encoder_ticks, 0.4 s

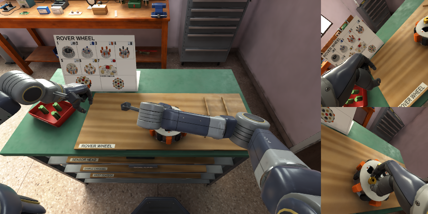R joints 8 57 -83 98 21 -107 96, 450 3 96, 0 0 -100, 93 -36 0, 17, tips 11 31 123, 24 63 125, 6 62 124, -10 43 56, -22 41 51. L joints 79 82 -90 109 72 -57 17, 474 297 173, 0 0 -100, -96 26 0, 17, tips 15 -25 124, 15 -69 126, 6 -43 74, -10 -40 66, -21 -39 59. Torso joints 604. Base. Head 0 52. Camera 108 1 638, 61 0 -79, 0 -100 0
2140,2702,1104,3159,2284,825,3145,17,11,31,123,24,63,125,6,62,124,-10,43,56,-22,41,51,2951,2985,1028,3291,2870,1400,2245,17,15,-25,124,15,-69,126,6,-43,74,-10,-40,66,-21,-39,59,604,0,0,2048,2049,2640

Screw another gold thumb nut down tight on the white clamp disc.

2155,2704,1096,3171,2286,849,3115,26,10,25,124,24,68,125,6,68,125,-10,43,56,-21,41,51,2951,2985,1028,3292,2870,1400,2245,17,14,-25,124,15,-69,126,6,-43,75,-10,-41,66,-21,-39,60,604,0,0,2048,2050,2639
